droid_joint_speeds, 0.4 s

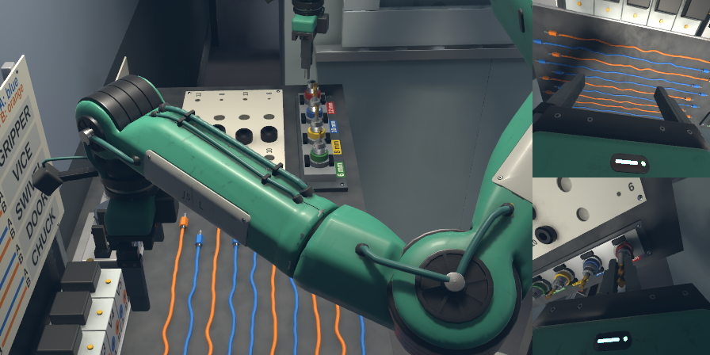R joints 14 81 -49 109 68 -61 44, 394 -502 995, 1 0 -100, -25 -97 0, 11. L joints 49 41 -49 92 61 -101 37, 619 295 1117, 0 0 -100, 0 -100 0, 110. Torso joints 901. Base. Camera 456 890 1676, 2 -81 -59, -100 -1 -2

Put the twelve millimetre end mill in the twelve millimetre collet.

[-0.04, 0.03, -0.02, 0.03, -0.02, 0.06, 0.03, 1.00, 0.00, 0.00, 0.00, 0.00, 0.00, 0.00, 0.00, 0.00, 0.000, 0.000, 0.000, 0.000]
